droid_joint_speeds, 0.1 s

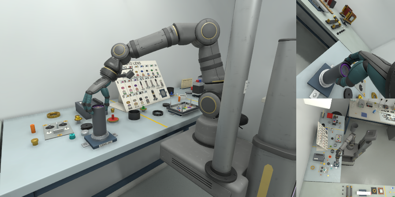R joints 2 10 56 105 19 40 -47, 291 382 121, 0 -1 -100, 5 100 -1, 40, tips 10 11 104, 21 64 105, 5 64 105. Torso joints 462. Base. Camera -226 589 314, 74 -62 -27, -64 -77 2

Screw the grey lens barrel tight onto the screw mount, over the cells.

[-0.41, -0.27, -0.07, 0.22, -1.72, -0.28, 3.09, 0.68, 0.000, 0.000, 0.000, 0.000, 0.000, 0.000, 0.000, 0.000, 0.000, 0.000, 0.000, 0.000, 0.00]
